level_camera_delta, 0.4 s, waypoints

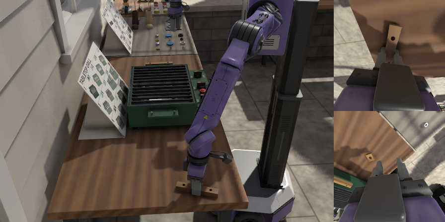R 38 617 1875, 0 100 0, 59 0 81, 42. L 83 799 783, 0 100 0, 28 0 96, 23. Base. Camera 814, -1 53 84, 100 2 0

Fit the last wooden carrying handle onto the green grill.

R500500500 L483450543500495500478 B500500500
